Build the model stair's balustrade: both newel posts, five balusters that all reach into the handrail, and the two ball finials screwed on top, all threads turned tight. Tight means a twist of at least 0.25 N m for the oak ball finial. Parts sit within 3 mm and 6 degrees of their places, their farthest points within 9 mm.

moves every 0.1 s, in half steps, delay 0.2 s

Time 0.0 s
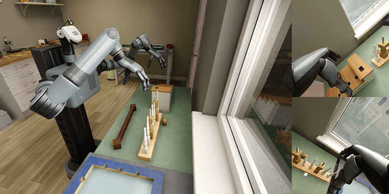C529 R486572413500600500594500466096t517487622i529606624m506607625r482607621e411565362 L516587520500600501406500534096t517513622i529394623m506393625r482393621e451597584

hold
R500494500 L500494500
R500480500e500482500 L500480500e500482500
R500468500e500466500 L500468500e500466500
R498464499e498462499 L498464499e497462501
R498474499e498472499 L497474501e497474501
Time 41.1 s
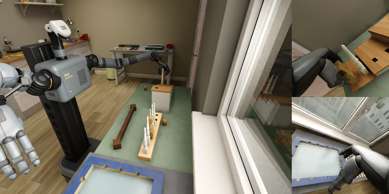C529 R416576318500600500571500429096t517487622i529606623m506607625r482607621e320533380 L541629593501600500404501526049t517487623i526421624m506421624r487459562e432600588

L500430500
L499412497
L498406490
L496414479
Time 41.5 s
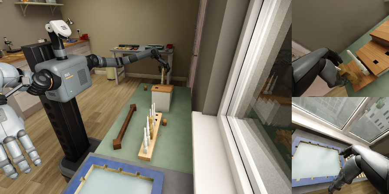C529 R417576318500600500571500429096t517487622i529606623m506607625r482607621e320533380 L541618594501600500404501526048t517486623i526421624m506421624r487460566e435594588

L492434457
L488458436
L483482414
L480498400
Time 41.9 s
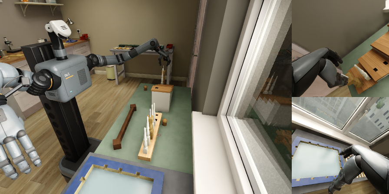C529 R417576318500600500571500429096t517487622i529606623m506607625r482607621e320533380 L540602587501600500404501526048t517486623i526421624m506421624r487460566e436590588

L479506393
L480508391e497518497
L480508391e502512494
L480508391
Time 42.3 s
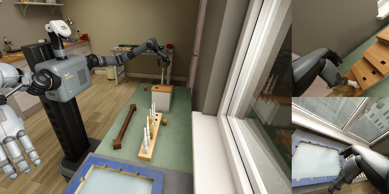C529 R417576318500600500571500429096t517487622i529606623m506607625r482607621e320533380 L535601565501600500403501526048t517486623i526421624m506421624r487460566e434594588

L478508390
L478508390
L480506391
L480506391
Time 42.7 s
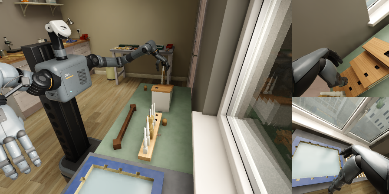C529 R417576318500600500571500429096t517487622i529606623m506607625r482607621e320533380 L530603541501600500404501526048t517486623i526421624m506421624r487460566e437597585

L481506389
L478508390
L478508390
L480508391
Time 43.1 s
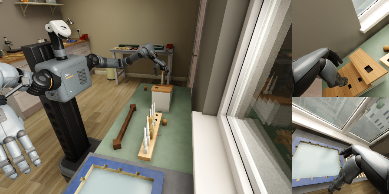C529 R417576318500600500571500429096t517487622i529606623m506607625r482607621e320533380 L525604518501600500404501526048t517486623i526421624m506421624r487460566e444599577

L480508391
L478508390
L478508390
L478506390
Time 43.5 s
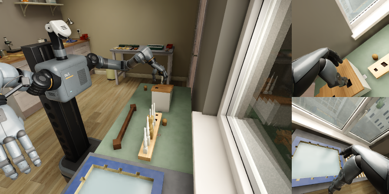C529 R417576318500600500571500429096t517487622i529606623m506607625r482607621e320533380 L520606494501600499404501526048t517486623i526421624m506421624r487460566e452601565

L478506390
L478508390
L478508390
L480510395e518490423
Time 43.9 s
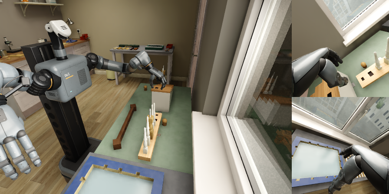C529 R417576318500600500571500429096t517487622i529606623m506607625r482607621e320533380 L515608470501600499404501526048t517486623i526421624m506421624r487460566e458601548

L481520409e511494435
L484534426e503504447
L489552450e496516468
L495566472
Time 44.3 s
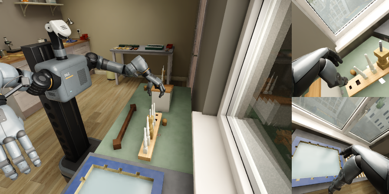C529 R417576317500600500571500429096t517487622i529606623m506607625r482607621e320533380 L511611449500600499404501526048t517486623i526421624m506421624r487460566e461600534

L498576488
L501576498
L499566502
L499550502
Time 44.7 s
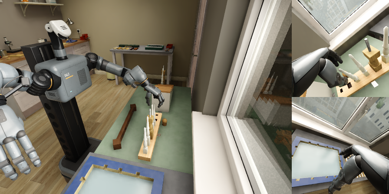C529 R417576318500600500571500429096t517487622i529606623m506607625r482607621e320533380 L510626443500600499404501526048t517486623i526421624m506421624r487460566e458607533

L500532500500498500500
L500516500
L500508500
hold
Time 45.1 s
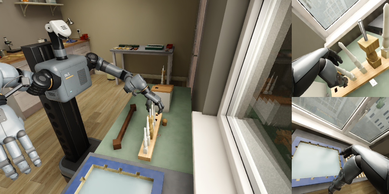C529 R417576318500600500571500429096t517487622i529606623m506607625r482607621e320533380 L510635443500600499403501526048t517486623i526421624m506421624r487460566e456610533

hold
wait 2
L499494502t500495500i500505500m500505500
L497488501
Lt500495500m500505500
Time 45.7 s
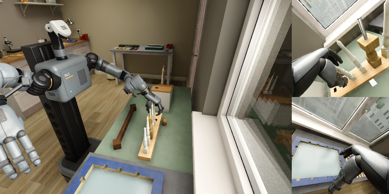C529 R417576318500600500571500429096t517487622i529606623m506607625r482607621e320533380 L509636443500600499403501526048t517486623i526421624m506421624r487460566e456610533

Lt500496500i500504500m500505500
Lt500496500i500504500m500505500
Li500504500m500505500
Lt500496500i500504500m500505500
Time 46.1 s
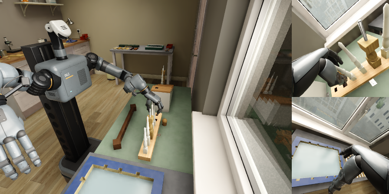C529 R417576318500600500571500429096t517487622i529606623m506607625r482607621e320533380 L509634443500600499403501526036t517480623i526427624m506428624r487460566e456610533

Lt500496500i500504500m500505500
Lt500496500i500504500m500505500
Lt500496500i500504500m500505500
Lt500496500i500504500m500505500
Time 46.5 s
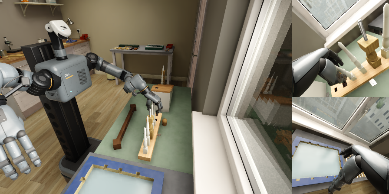C529 R417576318500600500571500429096t517487622i529606623m506607625r482607621e320533380 L509634443500600499403501526024t517475623i525433624m506435624r487460566e456610533

Lt500496500i500504500m500505500
Lt500496500i500504500m500505500
Lt500496500i500504500m500505500
Lt500496500i500504500m500505500
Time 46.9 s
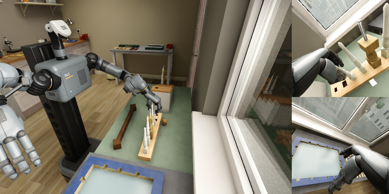C529 R417576318500600500571500429096t517487622i529606623m506607625r482607621e320533380 L509634443500600499403501526016t517471624i525437624m506441625r487460566e456610533

Lt500495500i500504500m500505500
Lt500501500i500504500m500500499
L500498500t500501500i500504500m500500499
L500496500i500505500
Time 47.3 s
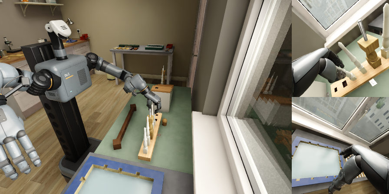C529 R417576318500600500571500429096t517487622i529606623m506607625r482607621e320533380 L509634443500600499403501526009t517468624i525442624m506444626r487460566e456610533

L500488500i500505500
L499470502t500494499i500501500m500501500
L499454506t500490498i500500499m500503499r500500498
L503438519t500492498m500502499r500500497e513472510
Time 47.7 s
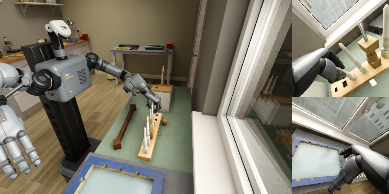C529 R417576318500600500571500429096t517487622i529606623m506607625r482607621e320533380 L509633443500600499403501526009t517470624i524446625m506444624r487460566e457609533

L507426534i500502498m500503498
L510420552t501494498i500503499m500504498r500500497
L512422568501502498500m500505498r500500497
L514424578
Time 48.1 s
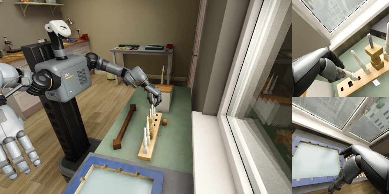C529 R417576318500600500571500429096t517487622i529606623m506607625r482607621e320533380 L510619448501600499403501526006t517467624i524444624m506444625r487460563e459603537

L514424583r500500497
L514426584t500493498
L514426584r500499498
L514426584r500499498e498464545
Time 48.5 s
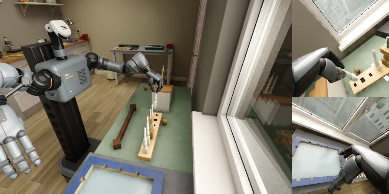C529 R417576318500600500571500429096t517487622i529606623m506607625r482607621e320533380 L514602465502600499404502526006t517467623i524445624m506444625r487460560e460598547

L514426583
L516428583503500499500
L515432585r500499499
L516444590
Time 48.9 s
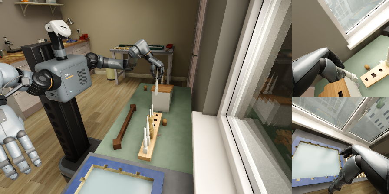C529 R417576318500600500571500429096t517487622i529606623m506607625r482607621e320533380 L517586483502600499404502526006t517467623i524445624m506444625r487459558e459591557

L518462595
L518486599
L518510604501500498500t500492498i500504499m500505498r500499500
L517530601t501491497i500504498m500506497
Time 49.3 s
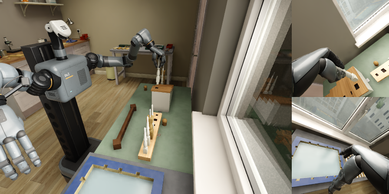C529 R417576318500600500571500429096t517487622i529606623m506607625r482607621e320533380 L521576503503600500404502526006t517467623i524445624m506444625r487458557e455588566

L518542599
L518550599
L516552599
L517554597501498498500
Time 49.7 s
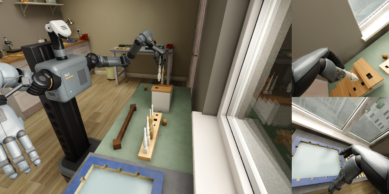C529 R417576318500600500571500429096t517487622i529606623m506607625r482607621e320533380 L525583525503600501404503527005t517467623i524445624m506445624r486457557e446593578

L517554597
L517554597
L517554592
L513554580503500499500
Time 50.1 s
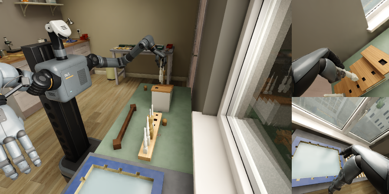C529 R417576318500600500571500429096t517487622i529606623m506607625r482607621e320533380 L530596549504600501404504526005t517467623i524445624m506445624r486457557e436598585

L510550563
L507542540
L504536521t500492498i500503499r500500499
L500526509t500494499i500502500m500504498
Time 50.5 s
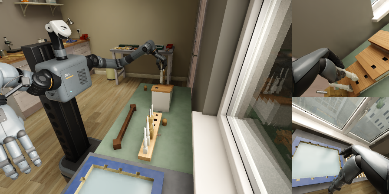C529 R417576318500600500571500429096t517487622i529606623m506607625r482607621e320533380 L532606563504600502404504526005t517467623i524445624m506445624r486457557e431602588

L499516502
Lr500500501
hold
hold
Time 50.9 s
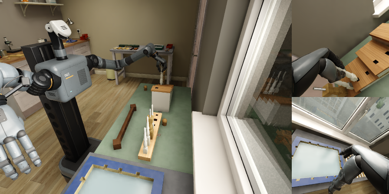C529 R417576318500600500571500429096t517487622i529606623m506607625r482607621e320533380 L532610564504600502404504526006t517467624i524445624m506445624r486457556e430604588

hold
hold
L499504497
L499506497
L499508497
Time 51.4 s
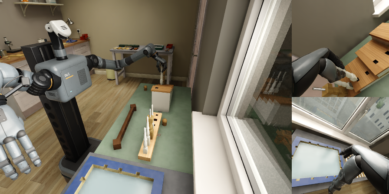C529 R417576318500600500571500429096t517487622i529606623m506607625r482607621e320533380 L532611564505600502404504526006t517467624i524445624m506445624r486457557e430604588

L500508500498502499500
L500510500
L500512500500500500500
L500512500
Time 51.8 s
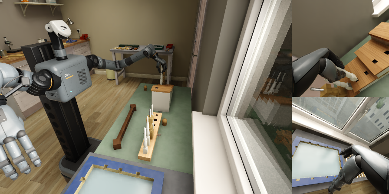C529 R417576318500600500571500429096t517487622i529606623m506607625r482607621e320533380 L532613563505600501404504527006t517467624i524445624m506445624r486457557e429605588

L500510500
hold
hold
hold
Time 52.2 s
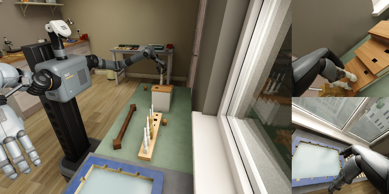C529 R417576318500600500571500429096t517487622i529606623m506607625r482607621e320533380 L532614563505600502404504527006t517467624i524445624m506445624r486457557e429606587

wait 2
L500504500t500491498i500503499m500505498
L500508500t500490497i500504498m500506497r500500499
L501510503
L501516503t500491497
L503520503
L502522501
L502524501
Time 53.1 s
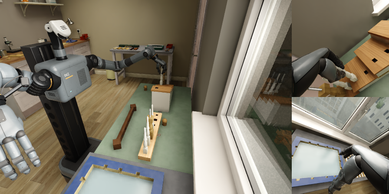C529 R416576317500600500571500429096t517487622i529606623m506607625r482607621e320533380 L532615563506600502404505527005t517467623i524445624m506445624r486457556e428606587

L502526501
L501528503
L501526503
L499530502
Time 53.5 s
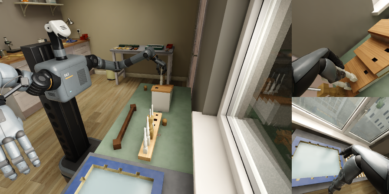C529 R416576317500600500571500429096t517487622i529606623m506607625r482607621e320533380 L533617563506600502404505527006t517467623i524446624m506443624r486457556e428607587

L502532501
L502534501
L501534503
L501534503
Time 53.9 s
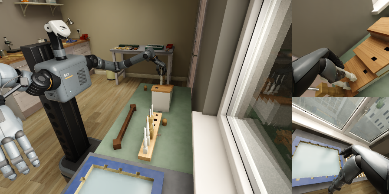C529 R416576317500600500571500429096t517487622i529606623m506607625r482607621e320533380 L532619563506600502404506527006t516467623i524446624m506443625r486457556e427608587

L501534503
L502534501t502490498i500502500
L504504502500500500500t502489497i500503499m500506497
L504504502499500502500
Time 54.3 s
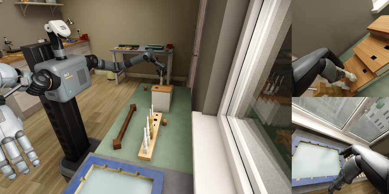C529 R416576317500600500571500429096t517487622i529606623m506607625r482607621e320533380 L532621563506600502404506527006t516467623i524446624m506443625r486457556e427609587

L504506502499500502500
hold
hold
hold
